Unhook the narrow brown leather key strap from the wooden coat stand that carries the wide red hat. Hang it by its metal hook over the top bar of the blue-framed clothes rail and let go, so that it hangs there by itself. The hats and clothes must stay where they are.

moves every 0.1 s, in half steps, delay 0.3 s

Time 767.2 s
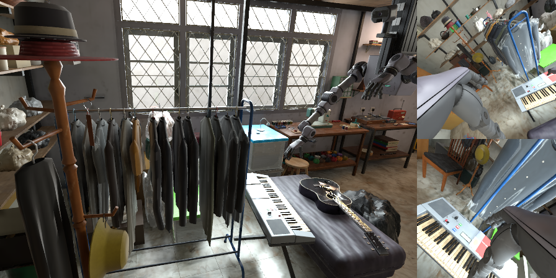C519 R669678676500600500404500471096t515488623i526605624m505606625r484606622l460602603e735571721 L735548597500600500596500529096t515512623i526395624m505394625r484394622l460398603e823453582

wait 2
Rr501490501l500498501
Rr504458494l505476507
Rr505437467l511447495
Rr503449447l512440467
Rr501478457l507462454
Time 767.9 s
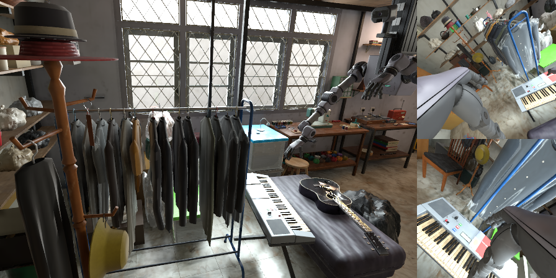C519 R669678676500600500404500471096t515488623i526605624m505606625r485599623l461600604e735571721 L735548597500600500596500529096t515512623i526395624m505394625r484394622l460398603e823453582

Rr500496479l501490466
Rr500499493l499501485
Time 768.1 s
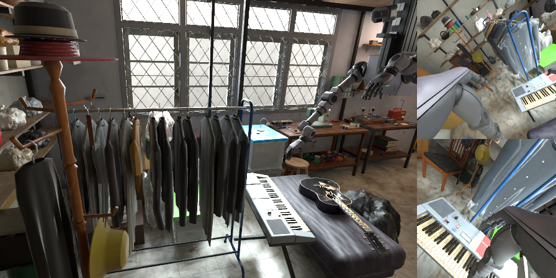C519 R669678676500600500404500471096t515488623i526605624m505606625r489550603l469561606e735571721 L735548597500600500596500529096t515512623i526395624m505394625r484394622l460398603e823453582

Rr500500495l500501494
R494498502499500503500l500500496
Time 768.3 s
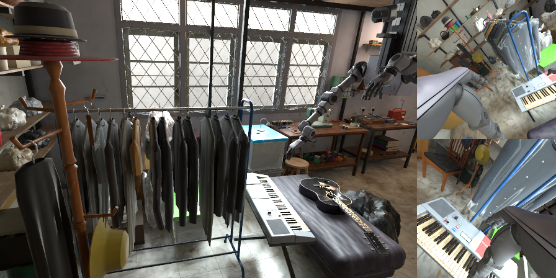C519 R669678676500600500404500471096t515488623i526605624m505606625r489540572l473536570e735571721 L735548597500600500596500529096t515512623i526395624m505394625r484394622l460398603e823453582

R472490508493504511500
R437472521486510526500
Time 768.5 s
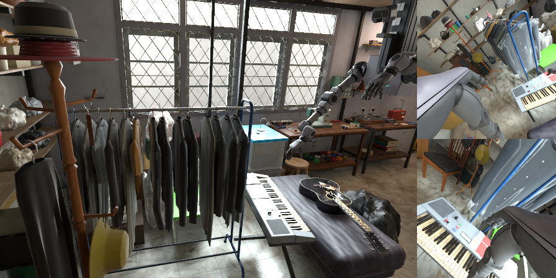C519 R669678676500600500404500471096t515488623i526605624m505606625r489539568l473538562e735571721 L735548597500600500596500529096t515512623i526395624m505394625r484394622l460398603e823453582

R404450535476514541500
R385422547466512555500
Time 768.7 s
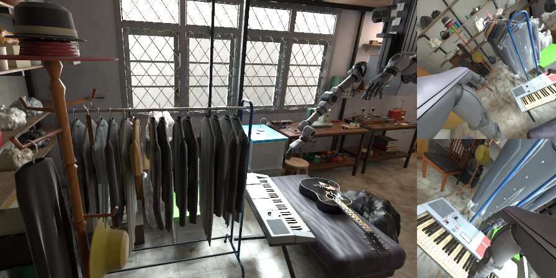C519 R667677676496600498404496472096t515488623i526605624m505606625r489540566l473538560e735572721 L735548597500600500596500529096t515512623i526395624m505394625r484394622l460398603e823453582

R391400555461506562500e523542559
R408382556461500562500e529542560
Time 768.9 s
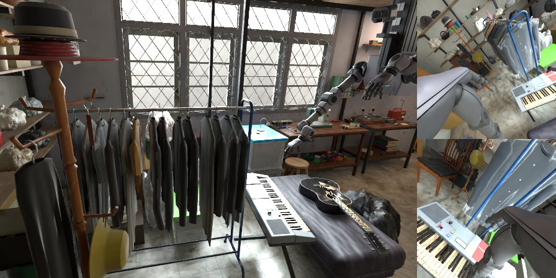C519 R659674678486599493404485476096t515488623i526605624m505606625r489540566l473538560e736573725 L735548597500600500596500529096t515512623i526395624m505394625r484394622l460398603e823453582

R437380547463492557500e529538557
R465388539467484549500e527534554
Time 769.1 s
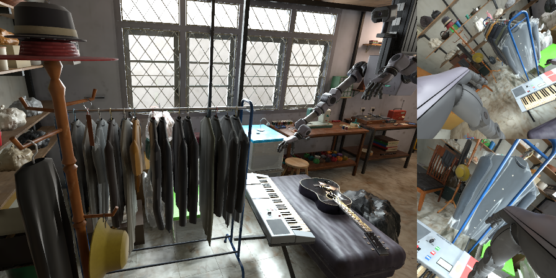C519 R646664683465592481409462483096t515488623i526605624m505606625r489540566l473538560e737577731 L735548597500600500596500529096t515512623i526395624m505394625r484394622l460398603e823453581

R488410526476484537500e522524543
R499440517484488524500e515514528
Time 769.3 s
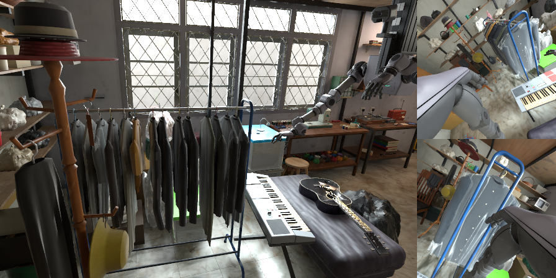C519 R636651688446578468420441489096t515488623i526605624m505606625r489540566l473538560e740581737 L735548597500600500596500529096t515512623i526395624m505394625r484394622l460398603e823453581

R503472508493494511500
R501492502498498504500
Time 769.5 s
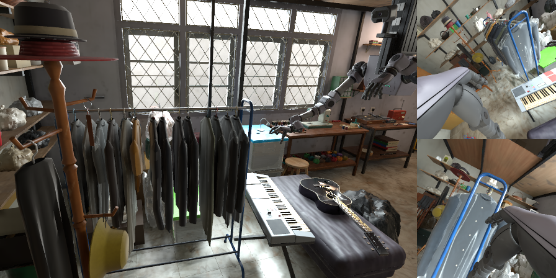C519 R632637692436562455434425492096t515488623i526605624m505606625r489540566l473538560e743584742 L735548597500600500596500529096t515512623i526395624m505394625r484394622l460398603e823453582

hold
hold
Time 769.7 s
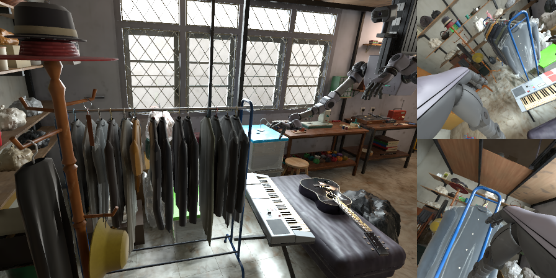C519 R632634693434558452437422493096t515488623i526605624m505606625r489540566l473538560e744585743 L735548597500600500596500529096t515512623i526395624m505394625r484394622l460398603e823453582

R495484508498496504500t500501500i500499500m500499500 L486494478503494505500
R486464516493494507500t500504501i500496501m500496500 L471488454506488510500
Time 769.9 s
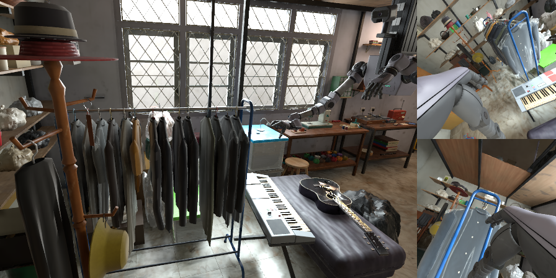C519 R632633693434557451438422493096t515488623i526605624m505606625r489540566l473538560e744585743 L735548597500600500596500529096t515512623i526395624m505394625r484394622l460398603e823453582

R482448523489490509500t500504501i500495501m500495500 L462488432509482514500
R482440528488486510500t500506501i499493501m500494500 L460492421512480516500
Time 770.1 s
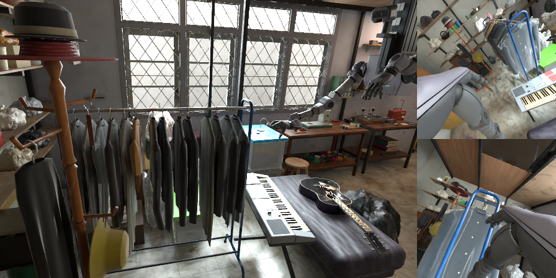C519 R632633693434557451438422493096t515488623i526605624m505606625r489540566l473538560e743585744 L734548597500600500596500529096t515512623i526395624m505394625r484394622l460398603e824454580

R483432530489482512500t500507501i499491500m500493500 L474514433519480512500
R482424535487480513500t500507500i499490500m500491500 L494538449527480509500
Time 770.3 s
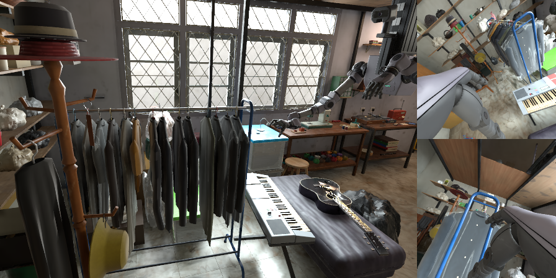C519 R631628695434553447441419494096t515490624i526603625m505604625r489540566l473538560e743584746 L730547591495600503594504535096t515512623i526395624m505394625r484394622l460398603e825459576

R486424537488478510500t500508500i499490500m500490500 L512560474532484506500
R492428536490476506500t500509500i499490500m500489500 L522570493532486501500
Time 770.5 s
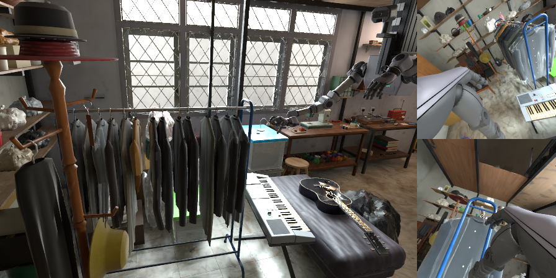C519 R628619699435546439446416494087t515495624i525596626m505599625r489540566l473538560e741582749 L726547581488599510590506544096t515512623i526395624m505394625r484394622l460398603e826465571

R496424538492474505500t500511500i499490500m500489500 L525574503533486500500
R501426539493474504500t500511500i499490500m500489500 L528574506533488500500
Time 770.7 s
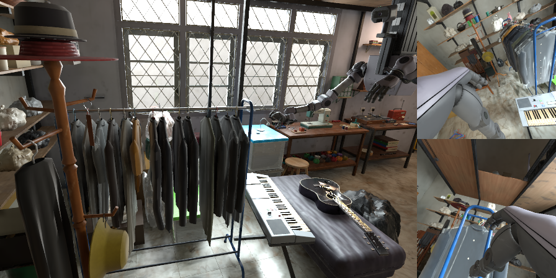C519 R627610702439541432450414493076t515500624i524590626m505593625r489540566l473538560e739580753 L726554578485596522586502550096t515512623i526395624m505394625r484394622l460398603e830475564

R507430541496472500500t500511500i499490500m500489500 L529574508535486499500
R511436543498472497500t500510500m500489500 L530570510535486499500
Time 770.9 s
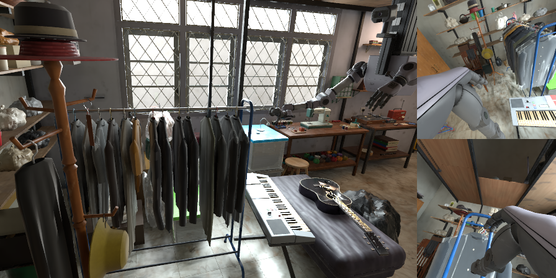C519 R626602706445537425453412491063t515506625i524583626m505586625r489540566l473538560e737578757 L729562579483593533584496555096t515512623i526395624m505394625r484394622l460398603e833485559

R513438546500472493500t500510500i499494500m500495500 L532572513534484502500
R516442547504472491500t500508500i500496500m500495500 L533572519533484500500
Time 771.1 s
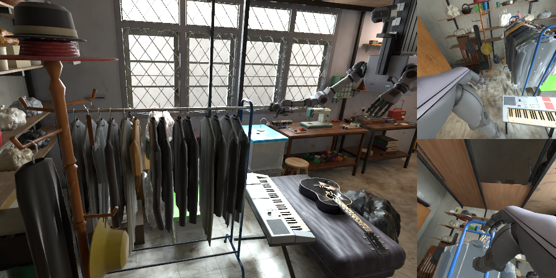C519 R627596709451535421454412489053t515511625i523578626m505581625r489540566l473538560e735575761 L731568580482589542582490557096t515512623i526395624m505394625r484394622l460398603e837496556

R517448546507474489500t500503500m500497500 L533568522532484499500
R518454548509476487500t500502499i500497499 L533564522533484500500
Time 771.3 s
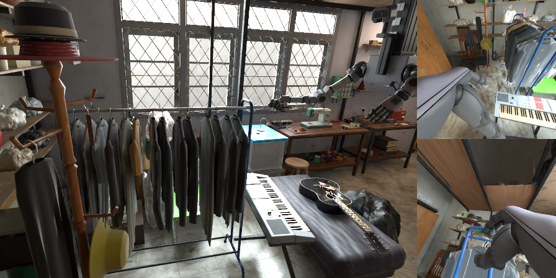C519 R629587715463537415453413483039t515519625i523573626m505573625r489540566l473538560e734572765 L736577582478581555577480560096t515512623i526395624m505394625r484394622l460398603e843508554

R520456551509476485500t500511497i499493498m500494498r500500498l500500498 L535566525533482500500e549596521
R520458551512480481500t500501500i500500499m500499500r500501500l500499500 L533564529533482500500e540566522
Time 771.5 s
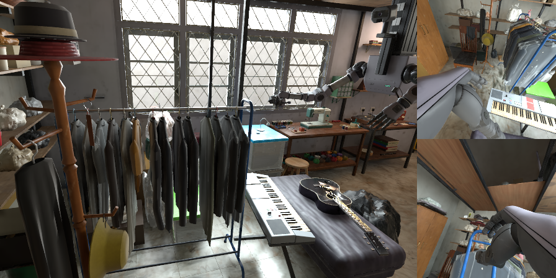C519 R631583719471539413452415478034t515522625i523571626m505572625r489540566l473538560e733569769 L738583584476576561575474561096t515512623i526395624m505394625r484394622l460398603e848519555

R521464548513484480500i500502501r500500501l500500501 L534560528532482499500e544566529
R523468552515486479500m500503501r500500501l500500501 L538560533532482499500e553586542
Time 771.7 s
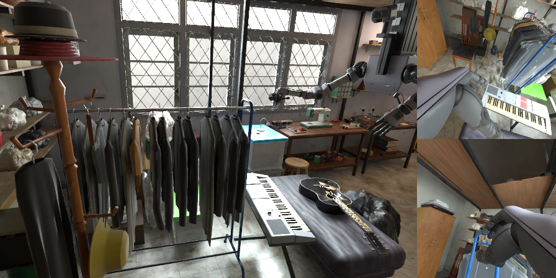C519 R634578724481544412450418470031t515523624i522569625m505570625r489540566l473538559e732566773 L742590587471567569571466562096t515512623i526395624m505394625r484394622l460398603e854530557

R522468553515488479500 L537556536531480500500
R520470551517490478500 L535552537531480500500
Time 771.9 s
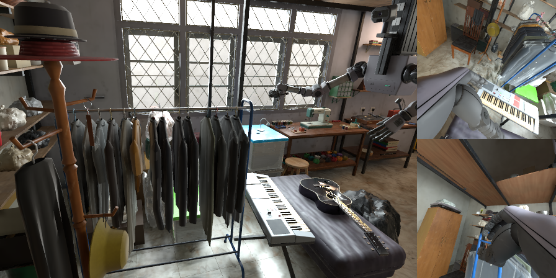C519 R636574730490549413447424463026t515527623i522567624m505568625r489540565l473537559e732564777 L745596590466558574566459562096t515512623i526395624m505394625r484394622l460398603e858538560

R522472553517492478500 L535550540529480498500
R522472553517494478500 L535548540529480498500
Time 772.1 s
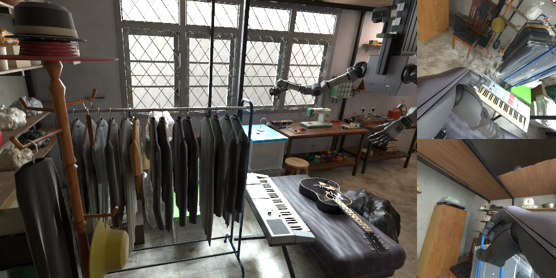C519 R640569737501555417442432455031t515524624i523570626m505570625r489540566l473538560e731561780 L750604595459546579560449561096t515512623i526395624m505394625r484394622l460398603e865548566

R523474554517498475500 L535546544531478500500
R522474553517500475500 L534542542531478500500
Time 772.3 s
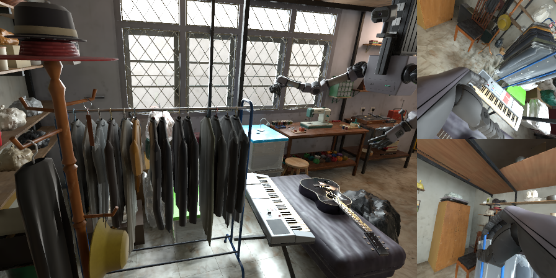C519 R642567742506559420439439450031t515524624i523570626m505570625r489540566l473538560e731558783 L753607598455539580557444560096t515512623i526395624m505394625r484394622l460398603e870556573

R522476553518500477500 L533540545529476498500
R521476548517502478500 L531536545528476496500
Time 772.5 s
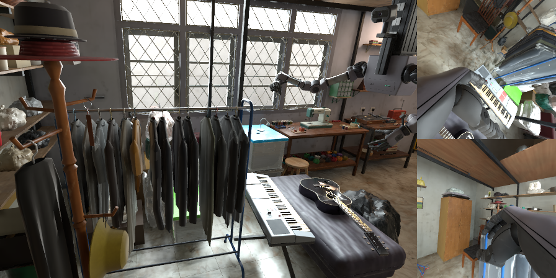C519 R645564749514564425433450445031t515524624i523570626m505570625r489540566l473538560e731555786 L757613604447528580551435557096t515512623i526395624m505394625r484394622l460398603e876563582

R522474553516506476500 L533536548529476498500
R520476551517508478500 L530530547528478499500
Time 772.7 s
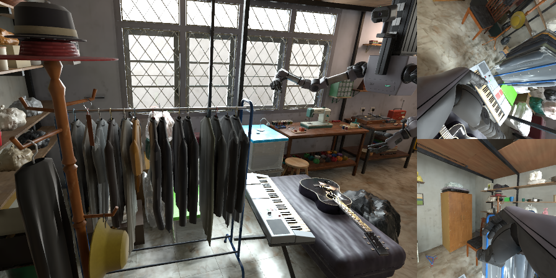C519 R648561755520567429429460442031t515524624i523570626m505570625r489540566l473538560e732553789 L760617609440520577545429553096t515512623i526395624m505394625r484394622l460398603e881569591

R521478548517508478500 L527522547526476500500
R523478547517508478500 L521510548527476502500
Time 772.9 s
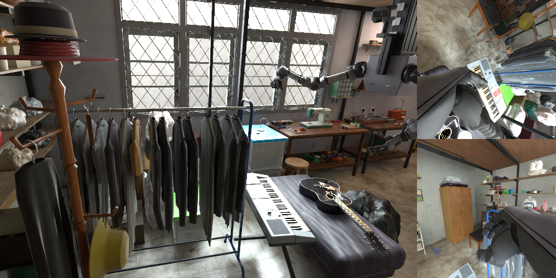C519 R650559761525570433424470442031t515524624i523570626m505570625r489540566l473538560e732550792 L764621614433511573540422549096t515512623i526395624m505394625r484394622l460398603e885573602

R521480544513508480500 L507478552526480507500
R516482537513508483500 L493448549521484515500
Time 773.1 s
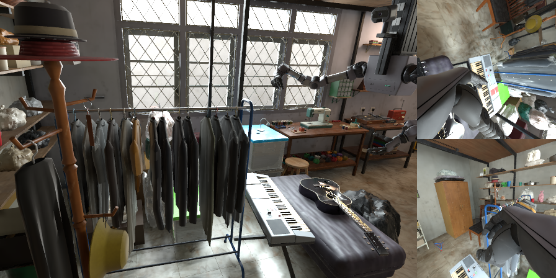C519 R652557765527571435421478442031t515524624i523570626m505570625r489540566l473538560e733548794 L766623617428506569537419545096t515512623i526395624m505394625r484394622l460398603e888576614

R514484529510508486500 L493452538516486514500
R509488522508506490500 L498468523513490509500
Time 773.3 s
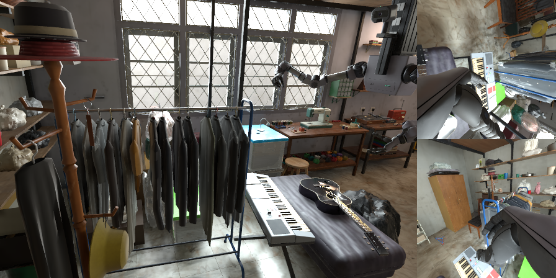C519 R655555771531572439418488444031t515524624i523570626m505570625r489540566l473538560e734546796 L767623623422498563534415540096t515512623i526395624m505394625r484394622l460398603e891577624

R505496511 L499484510
L498494501501498502500
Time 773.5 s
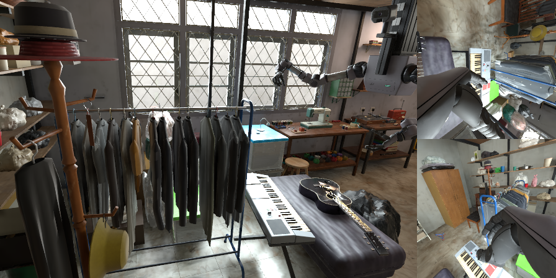C519 R656553774534573441416496447031t515524624i523570626m505570625r489540566l473538560e734545798 L766616628419489557537414536096t515512623i526395624m505394625r484394622l460398603e892578634

R500500500500500500500
hold
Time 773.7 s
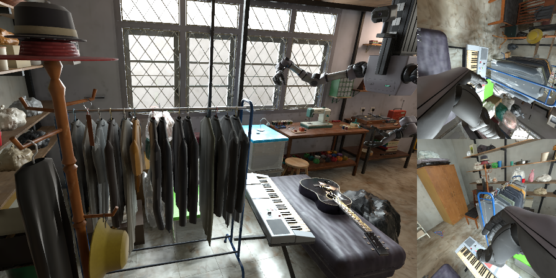C519 R657552777535573442415499448031t515524624i523570626m505570625r489540566l473538560e734544798 L766613629417485554537413533096t515512623i526395624m505394625r484394622l460398603e892578636

hold
B502500501
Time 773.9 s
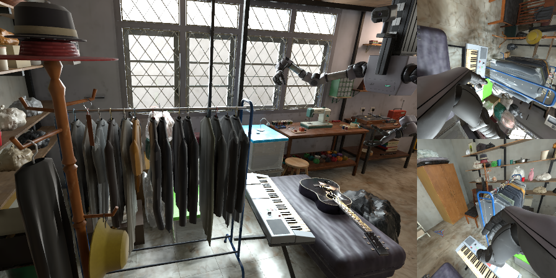C519 R657552777535573442414500448031t515524624i523570626m505570625r489540566l473538560e734544798 L766613630417485554537414534096t515512623i526395624m505394625r484394622l460398603e892578637

B505499502
B509498503
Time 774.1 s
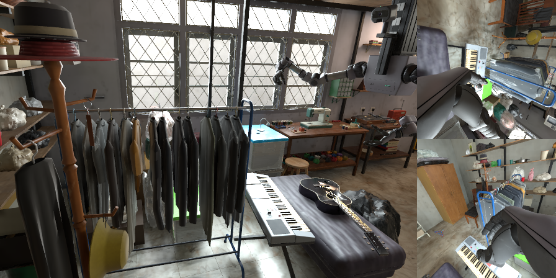C519 R657552777535573442414500448031t515524624i523570626m505570625r489540566l473538560e734544798 L766613629417485554537414534096t515512623i526395624m505394625r484394622l460398603e892578637

B513498504
B517498505
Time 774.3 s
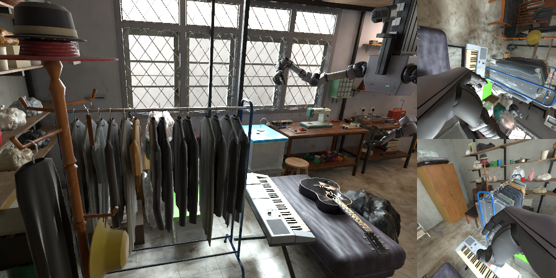C519 R656552776535573442415500448031t515524624i523570626m505570625r489540566l473538560e733544797 L765613629417485553537414534096t515512623i526395624m505394625r484394622l460398603e891578637

L500500500 B520497506
B524496507
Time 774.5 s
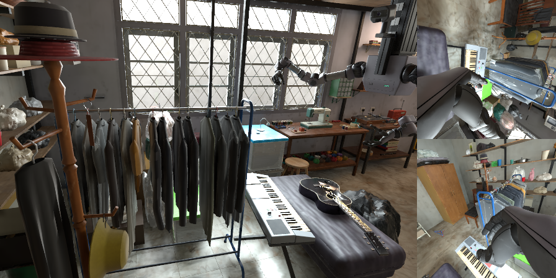C519 R653552775536573442415500447031t515524624i523570626m505570625r489540566l473538560e730544797 L763613629417485553537414534096t515512623i526395624m505394625r484394622l460398603e889578637

B528496509
B530496510
